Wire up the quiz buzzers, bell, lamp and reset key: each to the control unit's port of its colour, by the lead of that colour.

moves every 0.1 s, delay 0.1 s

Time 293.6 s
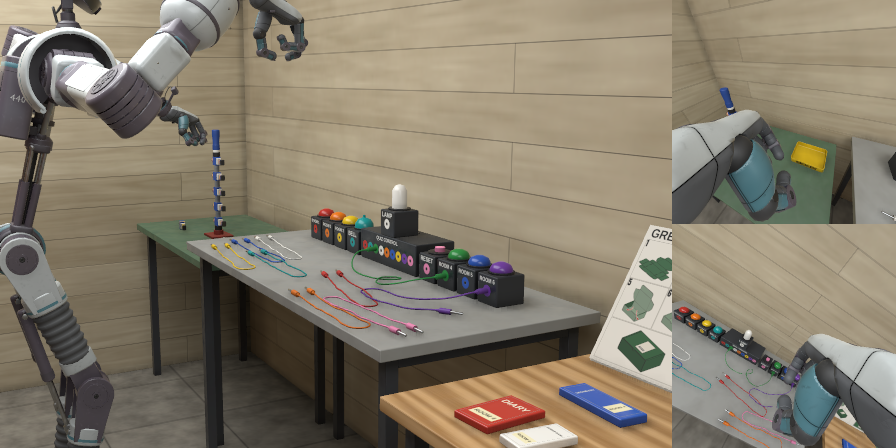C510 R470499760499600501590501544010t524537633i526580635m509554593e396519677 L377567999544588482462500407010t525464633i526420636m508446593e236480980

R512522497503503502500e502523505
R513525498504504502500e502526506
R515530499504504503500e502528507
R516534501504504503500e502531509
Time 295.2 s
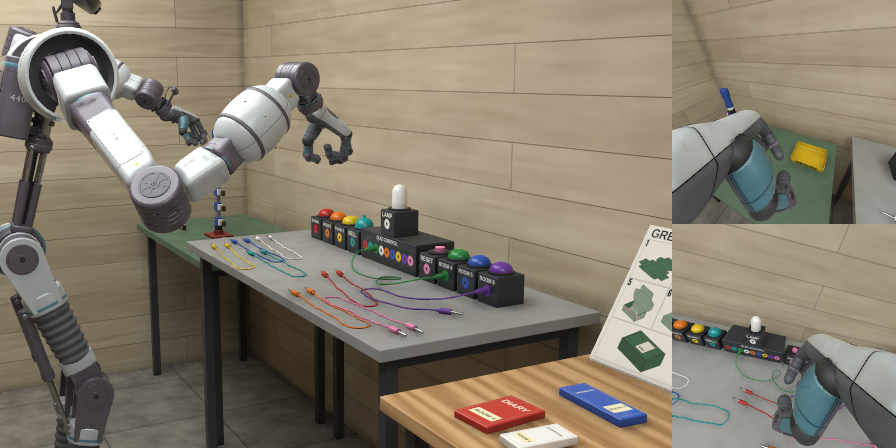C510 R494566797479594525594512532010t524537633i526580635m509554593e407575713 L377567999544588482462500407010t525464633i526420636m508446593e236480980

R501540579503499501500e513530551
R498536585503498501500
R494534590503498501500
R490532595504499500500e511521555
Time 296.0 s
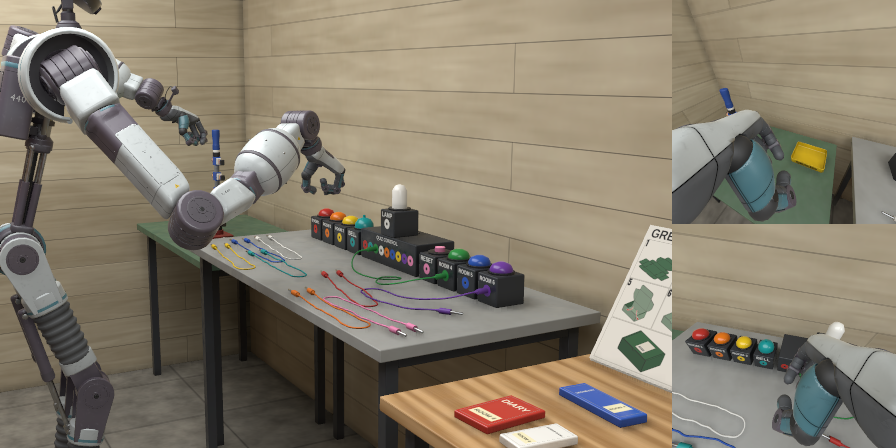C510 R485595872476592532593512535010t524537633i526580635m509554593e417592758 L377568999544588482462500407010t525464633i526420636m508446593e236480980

R474528581504502499500e503506542
R473525575504502498500e501504538
R470526569504502498500e500504535
R469521565504502498500e500503534
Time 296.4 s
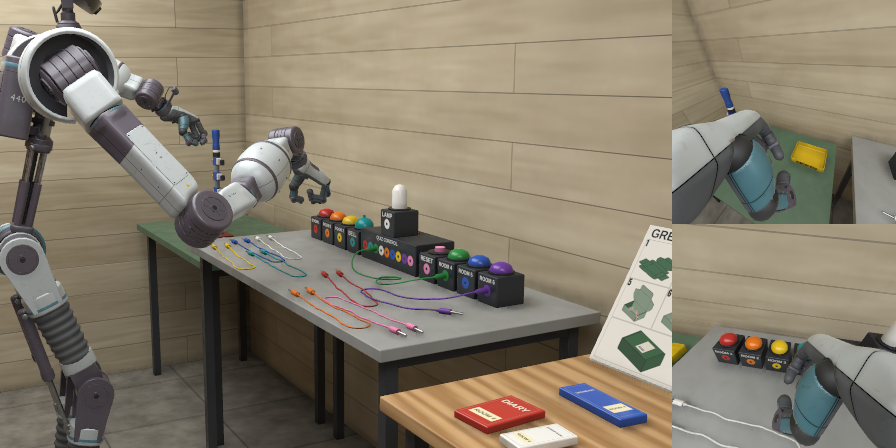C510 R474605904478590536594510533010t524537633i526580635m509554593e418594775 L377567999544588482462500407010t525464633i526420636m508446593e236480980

R469520559504501498500e499502531
R470516553504500497500e499501528
R471514546503500497500e499500524
R473512540503499498500e499499522
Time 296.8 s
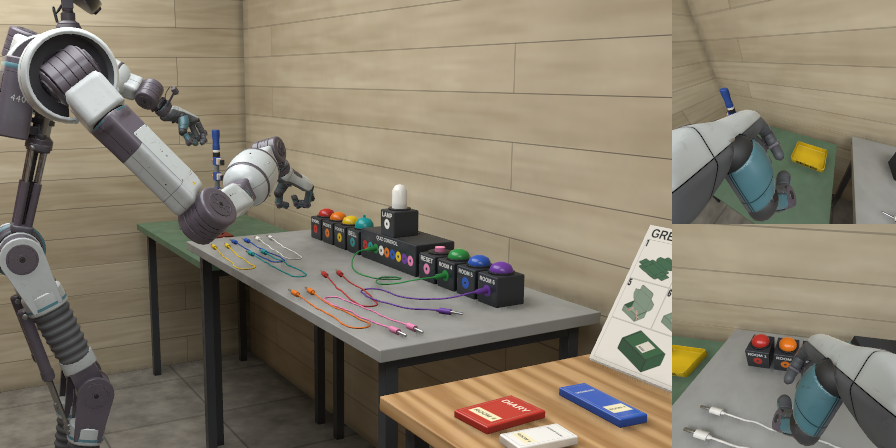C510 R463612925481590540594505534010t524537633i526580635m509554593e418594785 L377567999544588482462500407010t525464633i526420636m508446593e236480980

R475510534503499498500e499499519
R478508529503499498500e499499516
R482507523502499498500e499500513
R486504518502499499500e499499510
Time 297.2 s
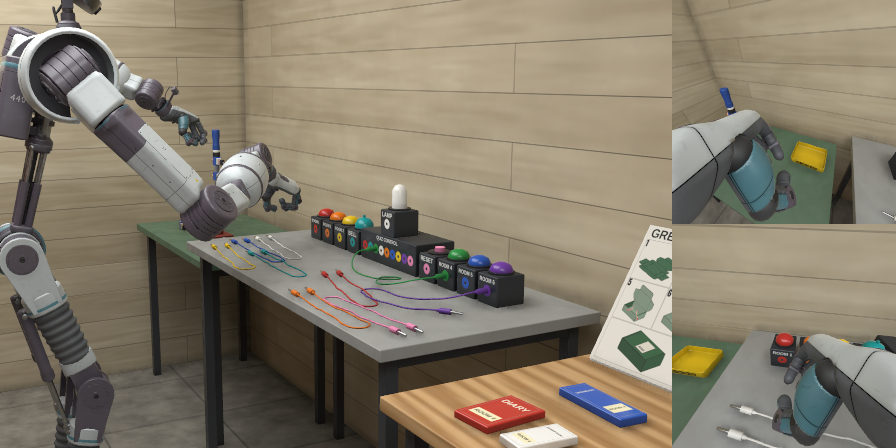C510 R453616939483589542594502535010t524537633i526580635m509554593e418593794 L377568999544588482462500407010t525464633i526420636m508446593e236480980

R490503512e499499506
R494502507501500499500e500500503
hold
hold
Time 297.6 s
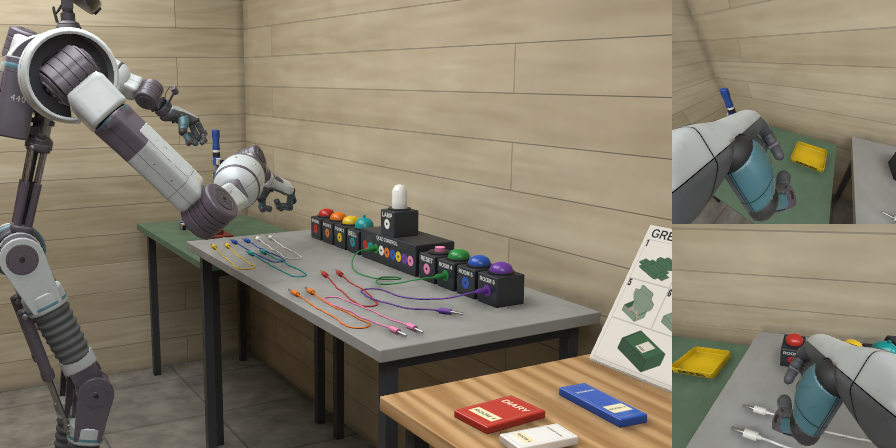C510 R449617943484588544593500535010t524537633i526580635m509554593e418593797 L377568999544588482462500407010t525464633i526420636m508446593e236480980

R500499500
hold
hold
hold
R496506508499501504500
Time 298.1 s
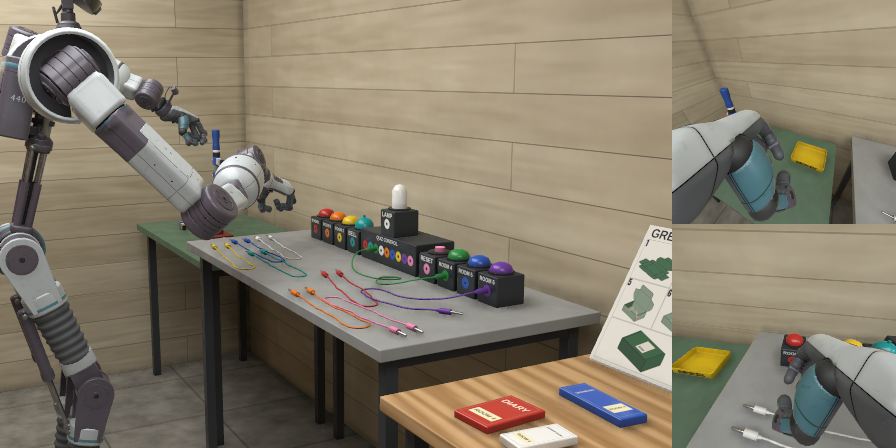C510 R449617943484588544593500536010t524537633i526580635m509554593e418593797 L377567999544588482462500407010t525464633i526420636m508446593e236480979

R493513517498503507500
R489524525497504510500
R488532526496505510500
R491538519497503507500e487504522
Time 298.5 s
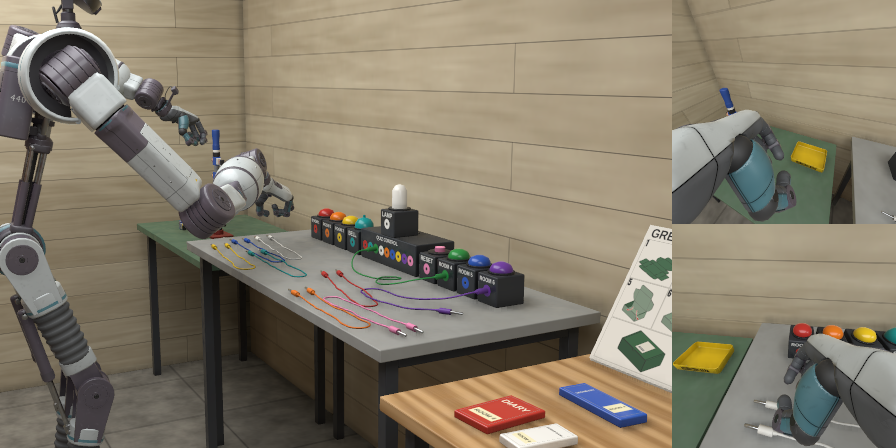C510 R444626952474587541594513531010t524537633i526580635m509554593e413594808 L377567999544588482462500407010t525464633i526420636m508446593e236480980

R496538509499502503500e489505509
R500532501
R499524499
R500517499
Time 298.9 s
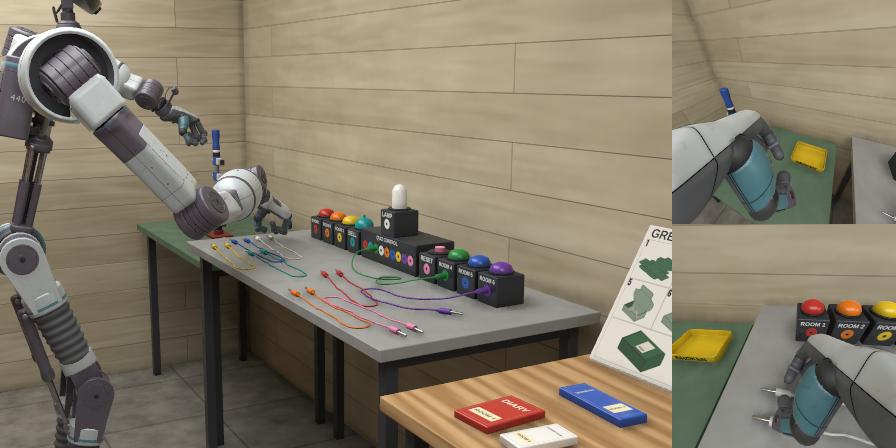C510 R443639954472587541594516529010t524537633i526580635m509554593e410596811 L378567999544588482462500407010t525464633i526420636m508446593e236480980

R500514500
R500509500
R500503500
hold
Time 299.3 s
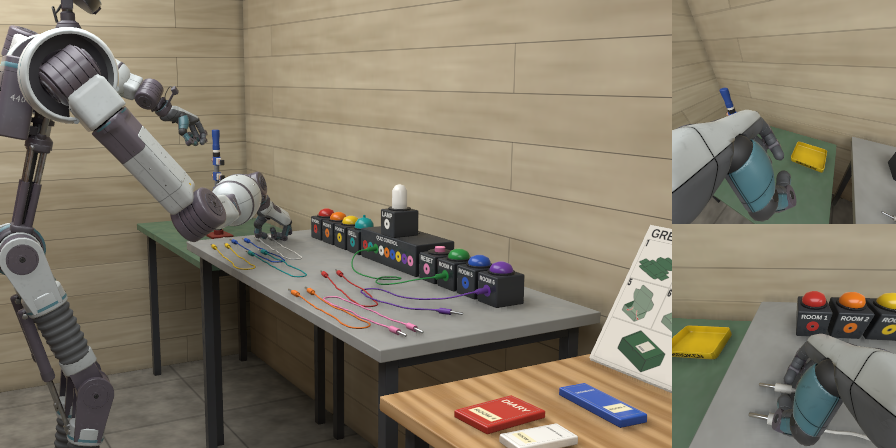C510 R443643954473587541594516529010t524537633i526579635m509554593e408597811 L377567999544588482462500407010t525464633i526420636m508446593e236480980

Ri499501501
Rt500503500i500499500
Rt500501500i500500501
Rt500503499i500498499m500500499
Rt500505498i501496498m500499496
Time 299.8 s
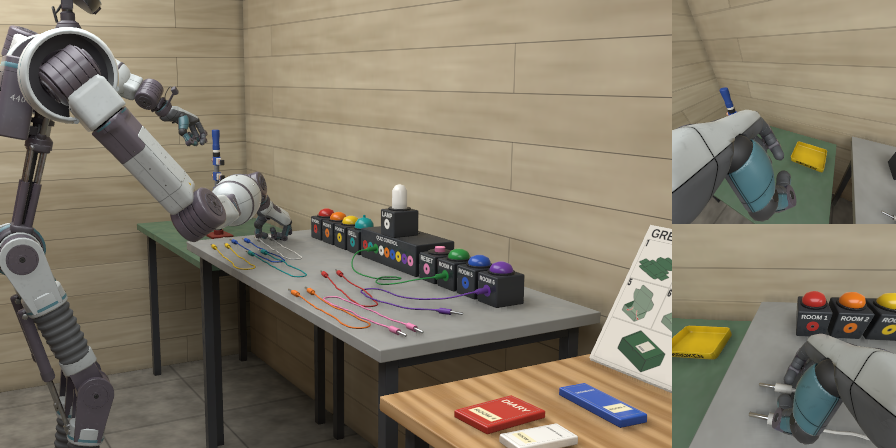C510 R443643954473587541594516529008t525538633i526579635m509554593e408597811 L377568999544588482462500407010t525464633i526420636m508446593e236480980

Rt500508497i501493497
Rt500507498i501494498m500500496
Rt500505499i501495499m500500496
Rt500505499m500500496
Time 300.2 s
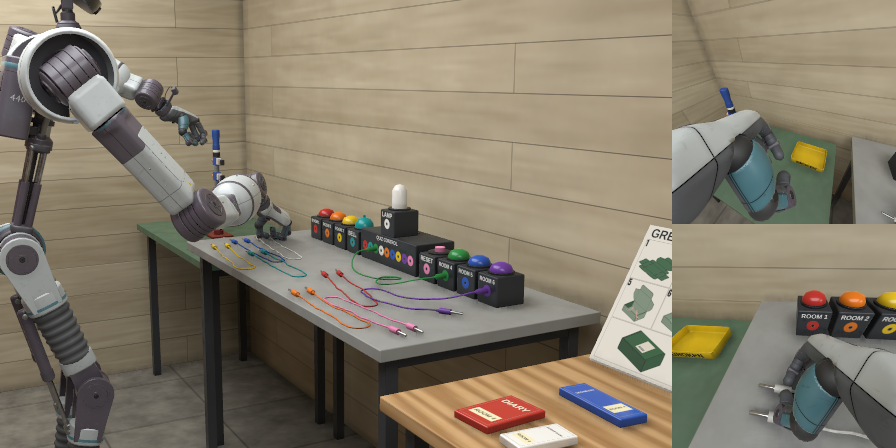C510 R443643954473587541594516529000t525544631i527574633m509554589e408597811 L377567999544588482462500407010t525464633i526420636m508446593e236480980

R501501500500500499500i501495499m500500496
R505501502501500496500t499504499i500496499m500500496
R510502504502500493500t499503499i500498500m500500496
R512503505502500492500t499502500i500499500m500500496
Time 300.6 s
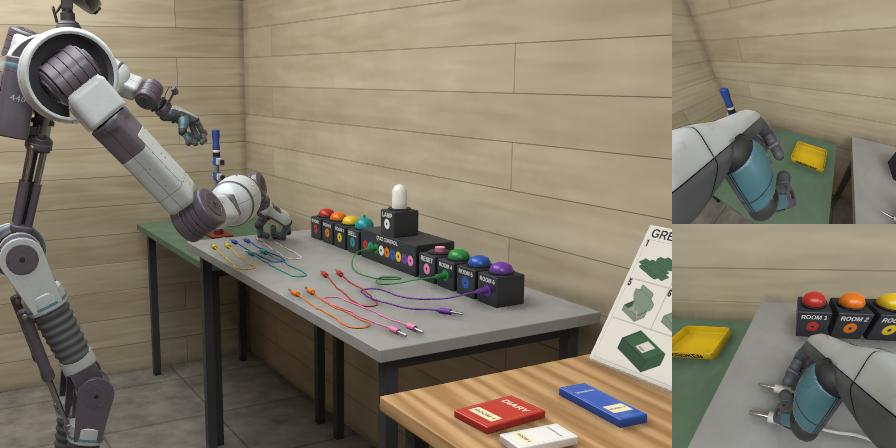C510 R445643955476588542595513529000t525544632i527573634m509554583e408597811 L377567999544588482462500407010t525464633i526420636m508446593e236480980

R511504504502500493500t499501500m500501498
R507504503502500495500m500501501
Rt499504498i500496498
R501502500t500507497i501494497m500501501
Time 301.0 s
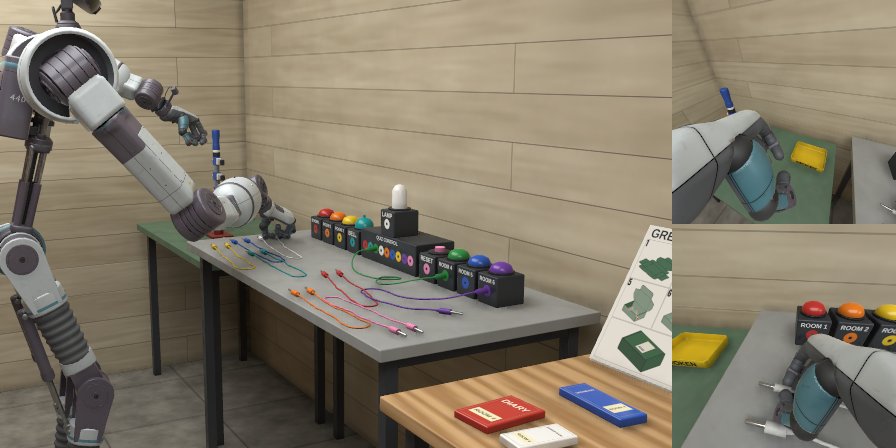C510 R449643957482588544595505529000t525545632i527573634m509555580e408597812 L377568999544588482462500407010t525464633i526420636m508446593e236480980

R501496500m500501499
R501490500t500508497i501493497m500501498e505497498
R501480500500500499500t500506498i501494498m500500498e508495498
R500472499500500499500t500503499i501497499m500500498e508494498
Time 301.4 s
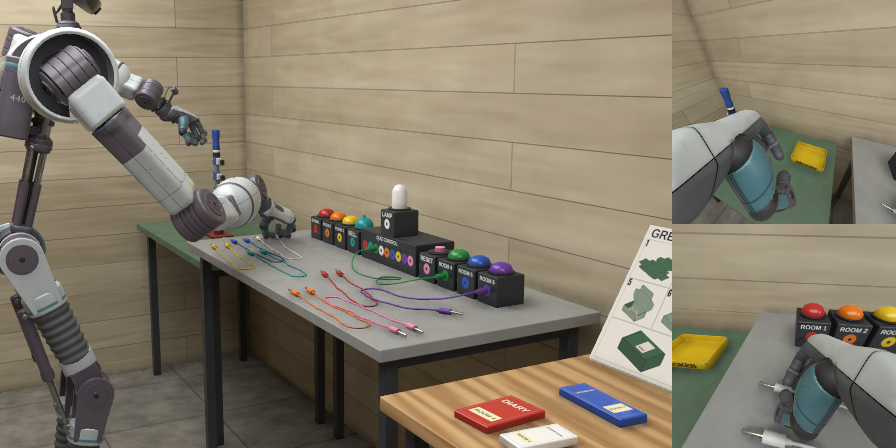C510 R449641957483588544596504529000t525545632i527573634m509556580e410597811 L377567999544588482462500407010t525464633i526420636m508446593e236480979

R499465500501500498500t500502499e508493499
R500463500e509492500
R500468500500500499500e508493501
R500475500500500499500t500503499e507494502
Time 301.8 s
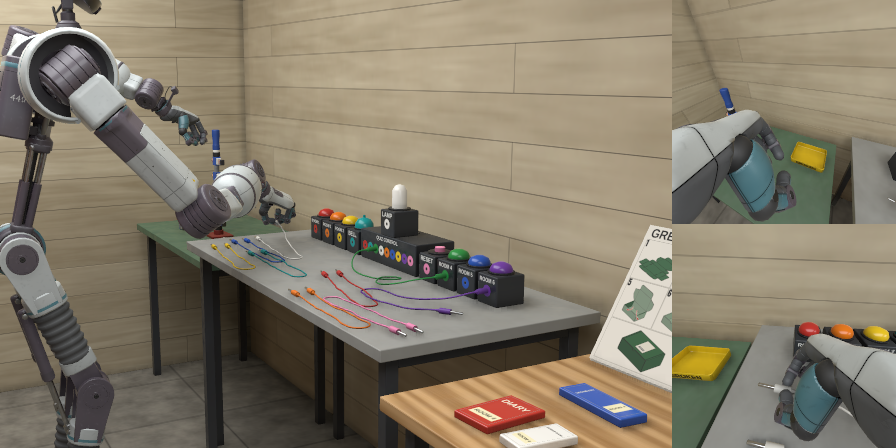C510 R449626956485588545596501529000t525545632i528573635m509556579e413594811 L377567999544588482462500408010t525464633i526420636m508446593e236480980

R500485501
R500494500
hold
hold
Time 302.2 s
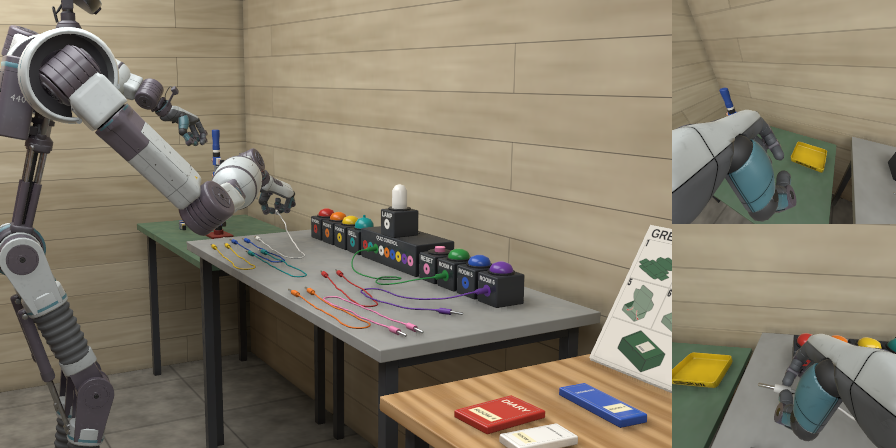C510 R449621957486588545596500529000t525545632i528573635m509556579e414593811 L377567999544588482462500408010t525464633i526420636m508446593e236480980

hold
R505500490499504501500
R511499479499508502500
R518498467499513504500
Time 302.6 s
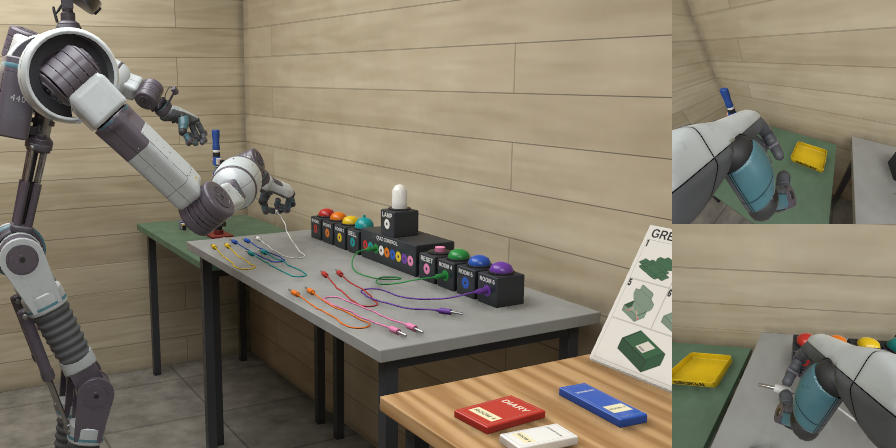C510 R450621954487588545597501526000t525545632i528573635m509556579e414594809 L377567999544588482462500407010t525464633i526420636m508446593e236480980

R522497458498516505500i500496498e500506479
R524497453498518506500t501504499e501505477
R525497452499518506500i501495498e501505476
R524497453499518506500t501506498i501494497e499505478
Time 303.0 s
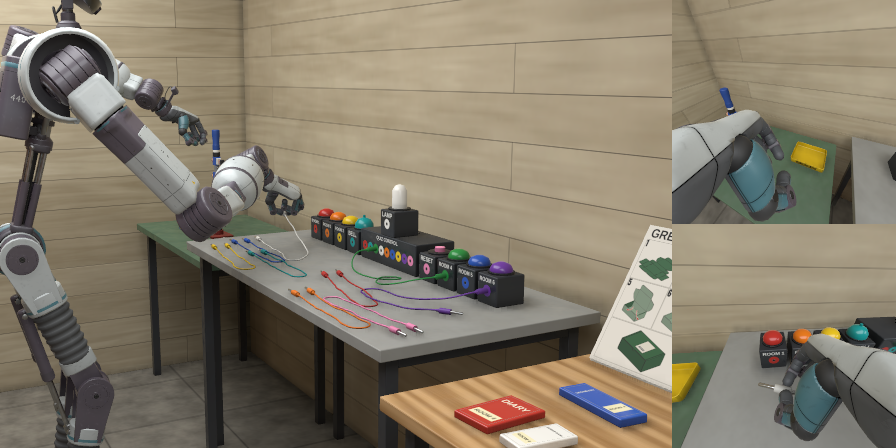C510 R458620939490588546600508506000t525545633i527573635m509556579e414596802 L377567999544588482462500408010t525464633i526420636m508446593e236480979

R525498452499519506500t501506497i501493497e499504479
R525496452499519506500t501507496i501493496e499503480
R525497451499519506500t501508496i502492496e499503480
R525497452500519506500e498503481
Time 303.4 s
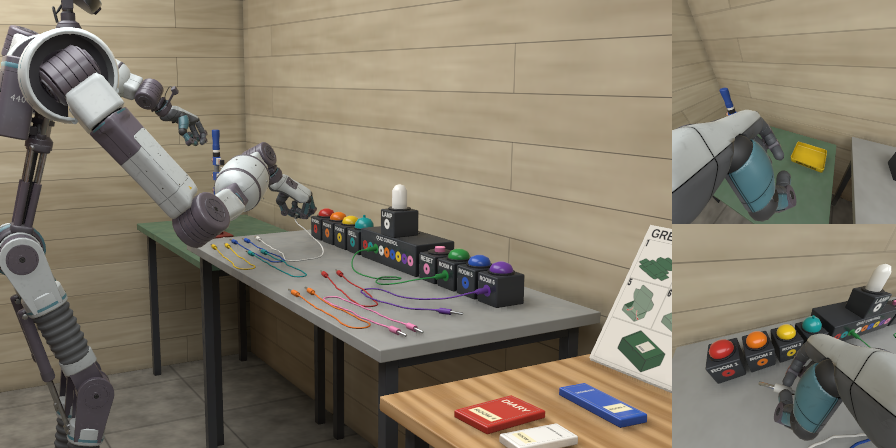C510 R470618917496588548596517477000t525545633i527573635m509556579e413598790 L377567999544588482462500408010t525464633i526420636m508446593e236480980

R525497452500519506500e498503481
R525498452501519506500e498502482
R525498451501519505500e498502482
R525497452502519505500e498502483
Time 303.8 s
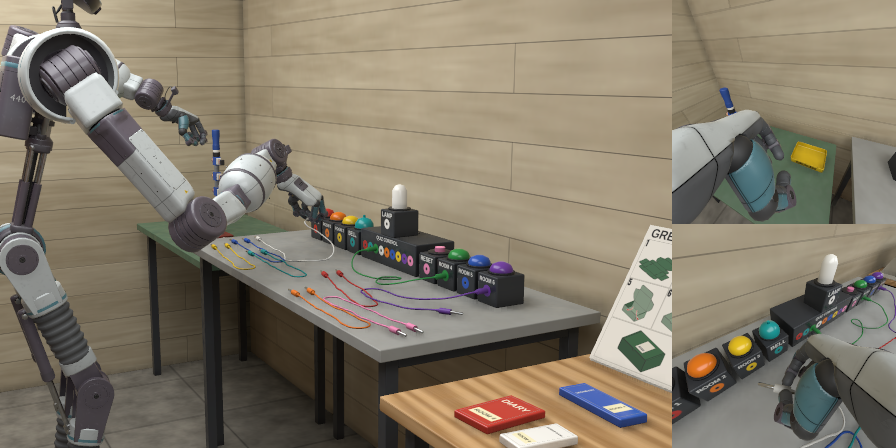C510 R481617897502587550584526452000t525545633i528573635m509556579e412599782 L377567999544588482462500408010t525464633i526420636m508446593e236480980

R525498452502518505500e498502483
R525500451502518505500e497501484
R525502451502519505500e496501485
R524506452503519505500e495502485
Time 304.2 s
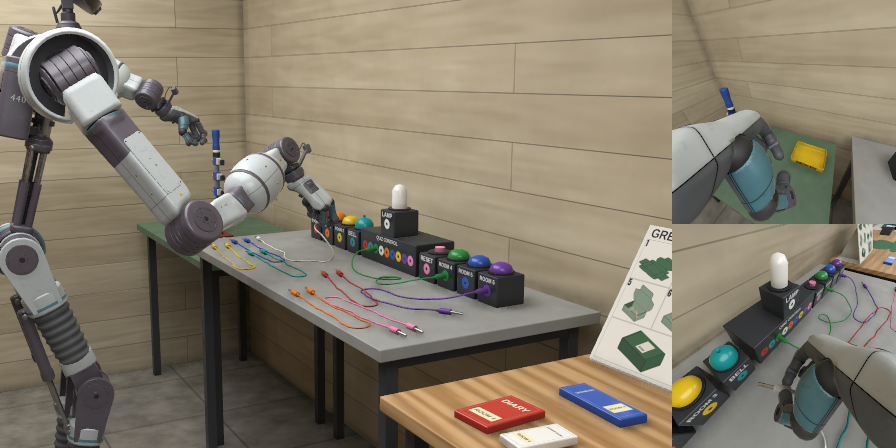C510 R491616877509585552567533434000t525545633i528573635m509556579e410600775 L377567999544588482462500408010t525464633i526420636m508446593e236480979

R524509452503519504500e495503485
R525513454503518503500t501506497i501493496e494504486
R525517458504517503500t500504499i500495498e494503489
R525521469503514503500t500503499i500496498e497502496
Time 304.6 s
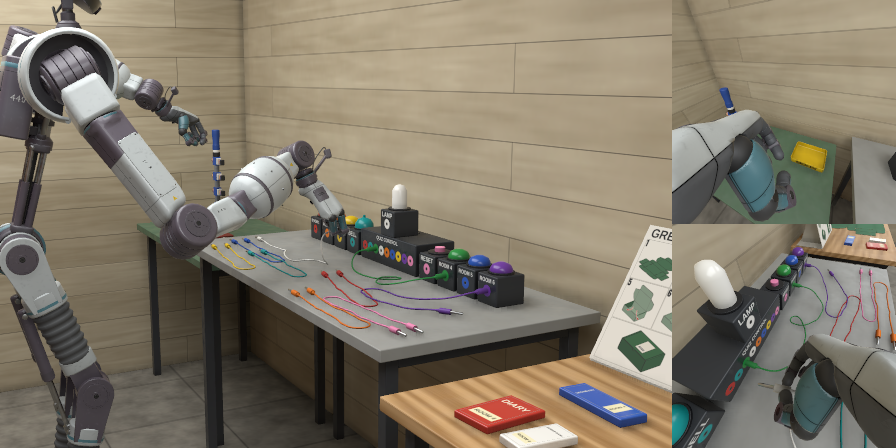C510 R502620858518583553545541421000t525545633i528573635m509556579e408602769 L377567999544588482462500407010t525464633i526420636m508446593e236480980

R525522482502510502500e501500503
R525523497t501504498e505498510
R524521507500502499500t501505498i501495497e507496514
R521519511t501506497i501494496e508495515
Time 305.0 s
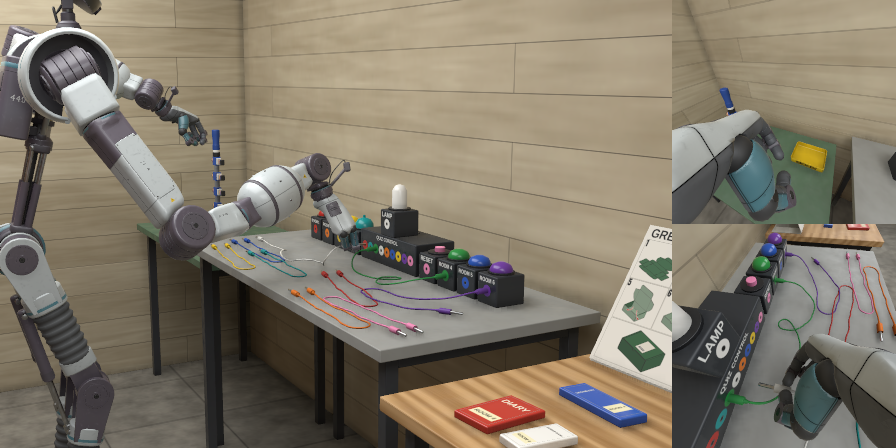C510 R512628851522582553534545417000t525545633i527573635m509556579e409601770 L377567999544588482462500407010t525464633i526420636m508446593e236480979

R516516510t501507497i501493496
R509509506i501492496
Rt501508497
Rt500507497i501493496
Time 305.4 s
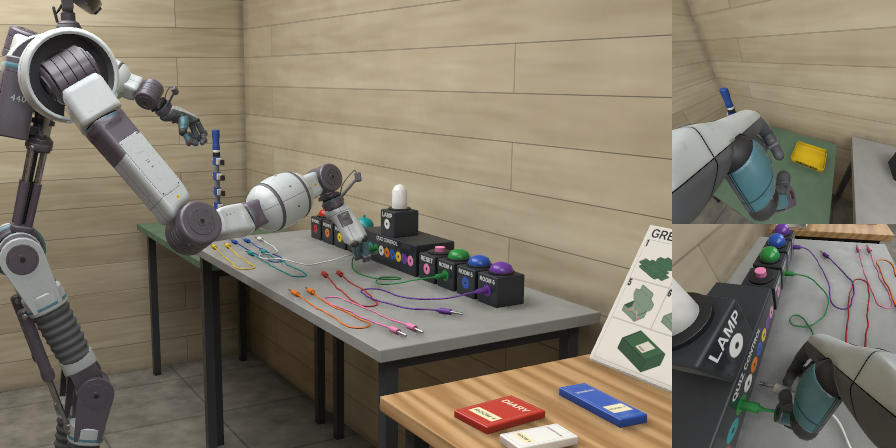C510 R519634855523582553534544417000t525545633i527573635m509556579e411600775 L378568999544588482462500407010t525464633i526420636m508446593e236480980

Rt500504498i501496497
Rt500503499i501496498
hold
R503500501499498501500
